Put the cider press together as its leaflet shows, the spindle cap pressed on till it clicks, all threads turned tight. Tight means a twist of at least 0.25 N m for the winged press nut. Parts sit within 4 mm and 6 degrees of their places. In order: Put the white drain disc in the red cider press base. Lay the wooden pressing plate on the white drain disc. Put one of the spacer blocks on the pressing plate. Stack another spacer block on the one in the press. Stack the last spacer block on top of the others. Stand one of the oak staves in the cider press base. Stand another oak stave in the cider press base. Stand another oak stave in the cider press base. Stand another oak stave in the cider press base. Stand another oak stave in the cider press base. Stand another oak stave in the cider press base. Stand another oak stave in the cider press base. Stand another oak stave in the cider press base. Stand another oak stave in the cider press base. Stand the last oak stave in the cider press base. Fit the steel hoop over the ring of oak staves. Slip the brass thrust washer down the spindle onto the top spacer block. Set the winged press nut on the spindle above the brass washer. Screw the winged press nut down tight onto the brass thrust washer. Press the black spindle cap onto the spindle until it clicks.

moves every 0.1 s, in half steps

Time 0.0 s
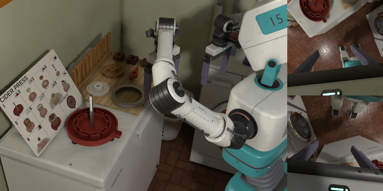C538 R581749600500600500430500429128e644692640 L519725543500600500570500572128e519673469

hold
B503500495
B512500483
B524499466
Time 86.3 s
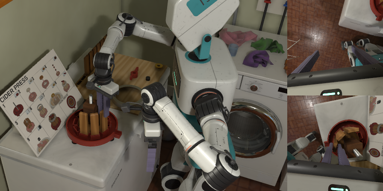C538 R464773560500600501421499562029e481705633 L510750482500600500494500600128e559712433

hold
hold
R501488498
R501468498
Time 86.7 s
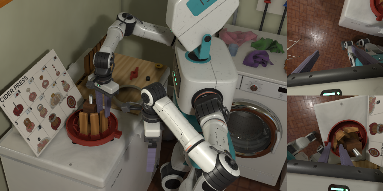C538 R464771560500600501421499562031e481705633 L510750482500600500494500600128e559712433

R500442500
R499418502
R497414514e516454508
R490428537
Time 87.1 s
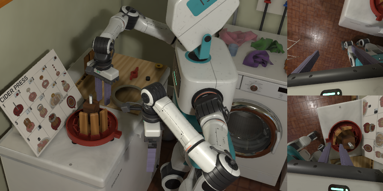C538 R463755562499600500421499562031e484697633 L510750482500600500494500600128e559712433

R482454564
R475482587
R472500601500498500500
R470508604500496500500
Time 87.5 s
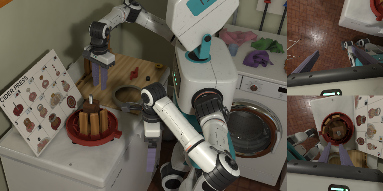C538 R458751581499600500421499561031e486696647 L510750482500600500494500600128e559712433

R471510602501494498500
R471512602501492498500
R471512602502490501500
R471514602502490501500
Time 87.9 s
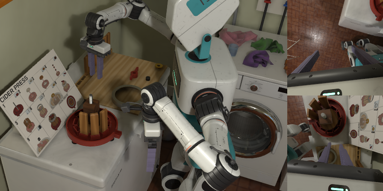C538 R451754603499600500417500556031e490700664 L510750482500600500494500600128e559712433

R471514602500490500500
R471514602501490498500
R471512602502490501500e529510546
R471514602502490501500
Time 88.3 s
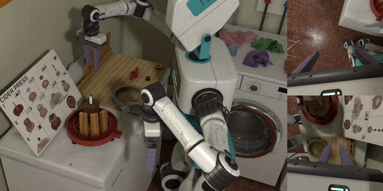C538 R445757626500600500413500549031e497704676 L510750482500600500494500600128e559712433

R471512602502490501500
R471512602500490500500
R469514602500490500500
R471514602502490501500
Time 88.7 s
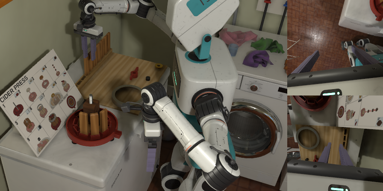C538 R438760648500600499409500542031e502708683 L510750482500600500494500600128e559712433

R471514602502490501500
R472512601502490501500
R473524590502492501500
R478542573502492501500
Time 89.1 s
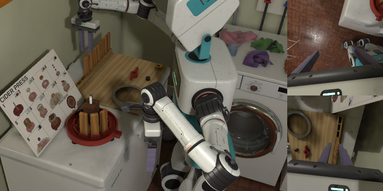C538 R433764669500600500407500536031e504711686 L510750482500600500494500600128e559712433

R485558550
R493568523
R499564504e505518508
R499548497e505508504
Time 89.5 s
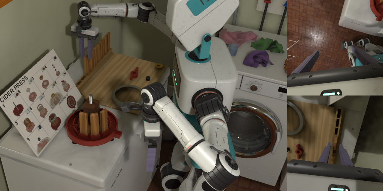C538 R431778673500600500406500534031e505716688 L510750482500600500494500600128e559712433

R499528497e503508503
R500512500e499508502
Re502498501
hold
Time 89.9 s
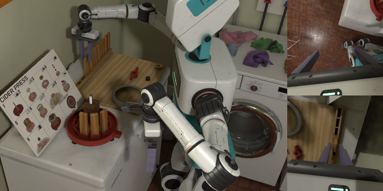C538 R431781674500600500406500535031e505716688 L510750482500600500494500600128e559712433

hold
hold
R501500498500500500468
hold
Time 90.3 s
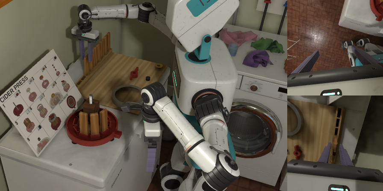C538 R431780673500600500406500535031e505716688 L510750482500600500494500600128e559712433

R500500500
hold
hold
hold
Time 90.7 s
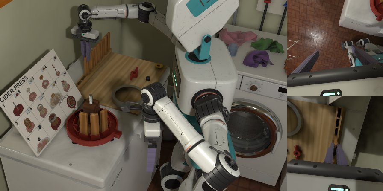C538 R431780673500600500406500535010e505716688 L510750482500600500494500600128e559712433

R500488500
R500468500
R498446499
R500432500
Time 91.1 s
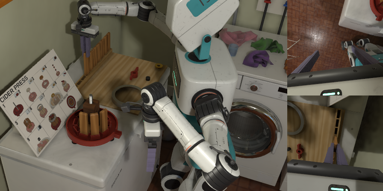C538 R431772673500600500406500535010e505714687 L510750482500600500494500600128e559712433

R501432487500496500500
R499444463500490500500
R498462435501482498500
R495480408501476498500
